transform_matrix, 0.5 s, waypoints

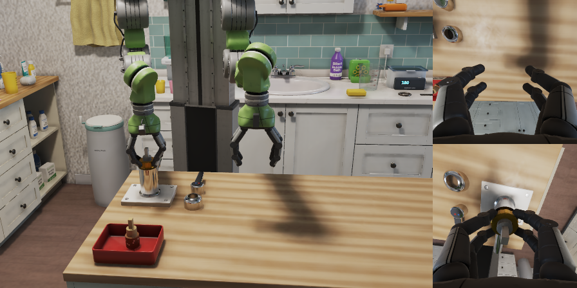R 484 25 125, 1 0 -100, 40 -92 0, 25, tips 19 -21 146, 18 21 145, -18 23 145, -18 -24 145. L 534 368 190, 0 0 -100, -20 98 0, 70, tips 19 43 147, 18 -43 147, -18 -43 147, -18 43 146. Base. Camera 1562 592 633, -89 -29 -36, -30 95 -2
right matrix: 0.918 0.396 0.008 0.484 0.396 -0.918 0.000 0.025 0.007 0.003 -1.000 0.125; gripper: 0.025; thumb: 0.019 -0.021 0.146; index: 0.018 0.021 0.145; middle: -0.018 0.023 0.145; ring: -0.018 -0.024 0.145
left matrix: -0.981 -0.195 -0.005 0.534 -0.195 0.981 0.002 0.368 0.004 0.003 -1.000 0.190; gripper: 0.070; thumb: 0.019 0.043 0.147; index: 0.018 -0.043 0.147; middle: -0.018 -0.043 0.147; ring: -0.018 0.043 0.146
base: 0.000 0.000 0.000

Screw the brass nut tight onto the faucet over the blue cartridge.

right matrix: 0.786 -0.618 0.004 0.485 -0.618 -0.786 -0.002 0.026 0.004 -0.001 -1.000 0.124; gripper: 0.010; thumb: 0.018 0.000 0.137; index: 0.022 -0.010 0.130; middle: -0.014 -0.009 0.130; ring: -0.014 0.009 0.130
left matrix: -0.981 -0.195 -0.005 0.535 -0.195 0.981 0.001 0.368 0.005 0.002 -1.000 0.189
